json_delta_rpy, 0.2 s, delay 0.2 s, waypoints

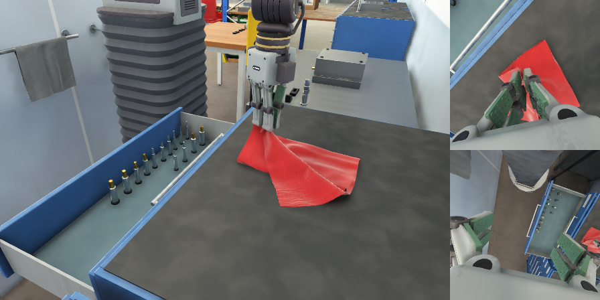R 424 75 626, 0 0 -100, 0 100 0, 112. L 508 645 283, 0 1 -100, -91 41 0, 7. Camera 1079 810 565, -77 -35 -52, -42 91 1

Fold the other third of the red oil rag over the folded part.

{"right": {"position": {"x": -1.0, "y": 0.5, "z": 0.3}, "rotation": {"roll": 0.1, "pitch": -0.1, "yaw": 0.0}}, "left": {"position": {"x": -25.0, "y": -5.1, "z": -43.1}, "rotation": {"roll": 0.0, "pitch": 0.0, "yaw": -5.4}, "grip": 0.06}}
